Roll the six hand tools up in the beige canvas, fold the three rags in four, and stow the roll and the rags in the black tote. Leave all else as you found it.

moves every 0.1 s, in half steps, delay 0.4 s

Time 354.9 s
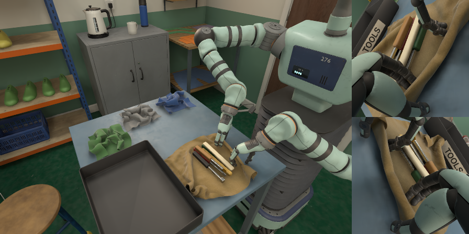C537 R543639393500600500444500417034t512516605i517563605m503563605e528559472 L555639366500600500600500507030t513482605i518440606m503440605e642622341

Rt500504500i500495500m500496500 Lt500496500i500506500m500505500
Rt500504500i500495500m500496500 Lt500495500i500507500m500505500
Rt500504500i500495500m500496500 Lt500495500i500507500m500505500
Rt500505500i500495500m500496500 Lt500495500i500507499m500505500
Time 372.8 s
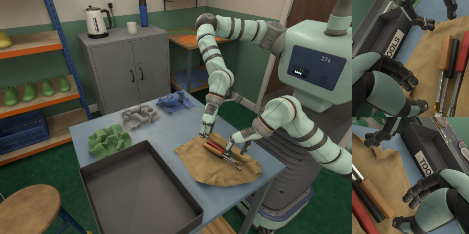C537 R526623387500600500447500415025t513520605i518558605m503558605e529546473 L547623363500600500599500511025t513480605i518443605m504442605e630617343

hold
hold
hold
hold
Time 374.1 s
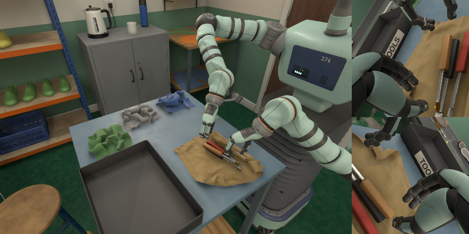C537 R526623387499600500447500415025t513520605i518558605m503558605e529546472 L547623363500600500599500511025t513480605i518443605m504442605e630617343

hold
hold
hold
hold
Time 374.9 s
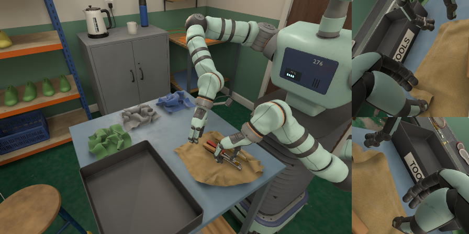C537 R516622380499600500447499415025t513520605i518558605m503558605e517545465 L537622356499600499599501511025t513480605i518443605m504442605e619617336

hold
hold
hold
hold
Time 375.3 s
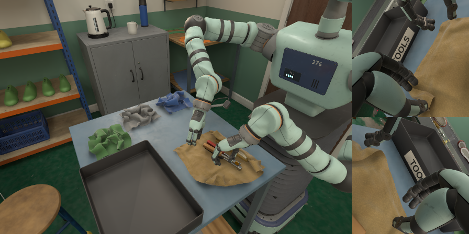C537 R514623379500600500447500415025t513520605i518558605m503558605e517546465 L536623355500600500599500511025t513480605i518443605m504442605e619617336

hold
hold
hold
hold
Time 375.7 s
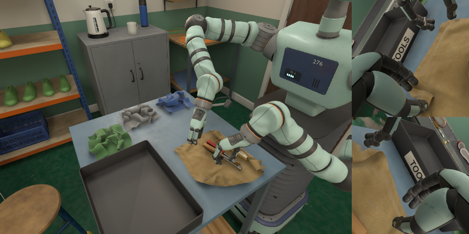C537 R515623379499600500447500415025t513520605i518558605m503558605e517546465 L536623355500600500599500511025t513480605i518443605m504442605e619617336

R500498500500496500500t500498500i500502500m500502500 L502498501499498502500
R498500499500490500500t500493500i500508500m500508500 L503498499499496502500
R497500498499484497500t500489500i500511500m500512500 L503500499500494504500
R492500497499480497500i500509500 L503502499499494506500
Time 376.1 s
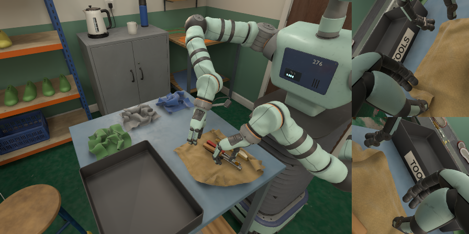C537 R515623379499600500447500415025t513520605i518558605m503558605e517546465 L536623355500600500599500511025t513480605i518443605m504442605e619617336

R490502496500474496500 L503502499497492508500
R490504496502470497500 L504502498497490508500
R489504495500468496500 L504504498499488509500
R489504495500468496500 L504504498498488511500
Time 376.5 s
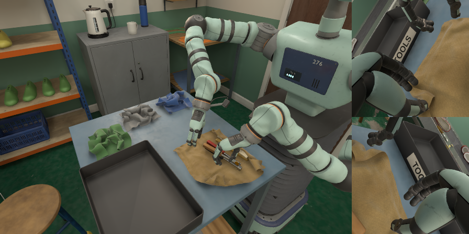C537 R514623379500600500454500411038t513515605i518565605m503565605e517546466 L536624355498600499599502514025t513480605i518443605m504442605e619618337

R489504495499468497500 L503504499496488510500
R489504495499468497500 L503504499497488508500
R489504495500468496500 L503504499497490508500
R490504496500468496500 L504504498496490510500
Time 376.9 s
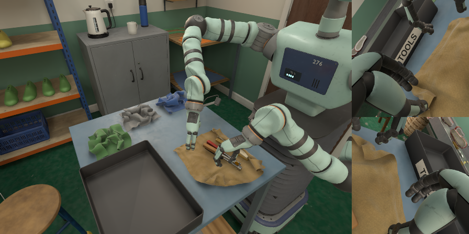C537 R511625378504600501474502403048t513509605i518569605m503570605e517546465 L536625354492600497597508521025t513480605i518443605m504442605e622620338

R490504496499468497500 L505504496496488510500
R492504495499468497500 L504504498499488509500
R492506495500470496500 L503506499499490509500
R493508496500474496500 L503508499497490508500
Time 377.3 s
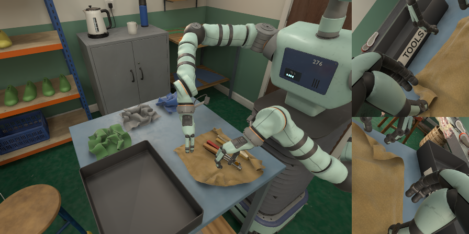C537 R508626376506600503498503400048t513509605i518569605m503570605e516555465 L536626354486599495594515529025t513480605i518443605m504442605e625623339

R495508497499478497500 L503508499497490505500
R496508500499482497500 L500508500497492505500
R497510501499486497500 L500510500497492505500
R498512499499486497500 L500510500497492505500
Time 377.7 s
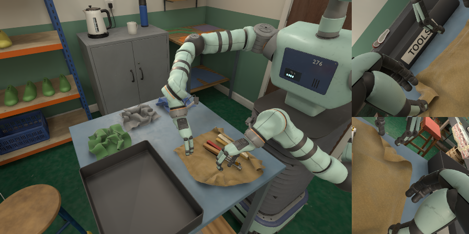C537 R506628375509599505522503402048t513509605i518569605m503570605e516565462 L536628353480598492590522537025t513480605i518443605m504442605e628625341

R498510496500486496500 L500512500499492506500
R499514497500484496500 L500514500499492506500
R498514499500484496500 L501514498497492505500
R500514500500486496500 L500512500496492507500
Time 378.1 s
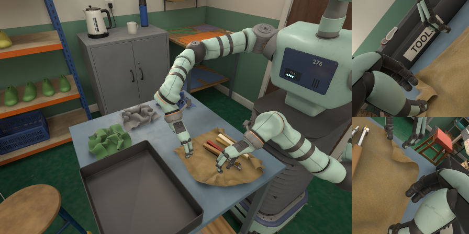C537 R505631375511599506536501407048t513509605i518569605m503570605e518570458 L536631353476596488587527542025t513480605i518443605m504442605e629626342

R501510498499488497500 L500510500497494505500
R500506500500490500500e516520470 L500506500498496503500
R502502501 L500502500
hold
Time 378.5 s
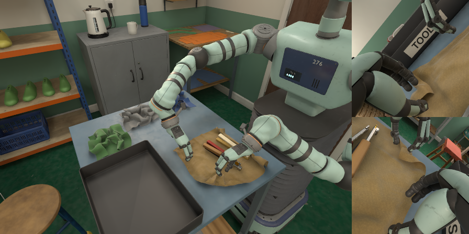C537 R504634374514599507547500412048t513509605i518569605m503570605e520575451 L535634353473595484583531547025t513480605i518443605m504442605e631628344

R503496502500500500500
hold
hold
R503502502 L498498496
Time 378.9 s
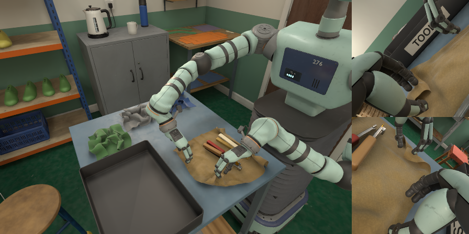C537 R503637374515599508553499415048t513509605i518569605m503570605e523578447 L535636352471594482580534549025t513480605i518443605m504442605e631628345

R502508504 L493500493
R501510506 L490500494
R503508507e508518495 L488500493
R504506505e508520495 L490498494
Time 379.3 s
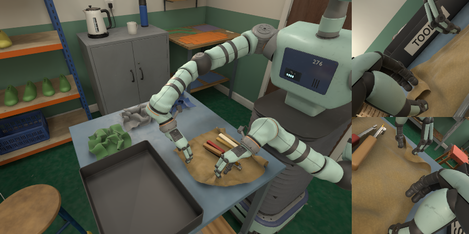C537 R503636374515598508553499415048t513509605i518569605m503570605e523578447 L535636352471594482580534549025t513480605i518443605m504442605e631628345

R504506505e507514493 L492496495
Re504508493 L495498497
R502506504m500500501
hold
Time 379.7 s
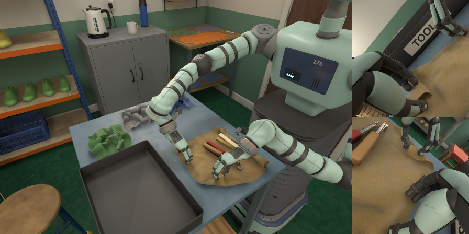C537 R503639374515598508553499415048t513509605i518569605m503570605e524581447 L532637350471594482580534549025t513480605i518443605m504442605e629627344

hold
Rm500500502
hold
hold
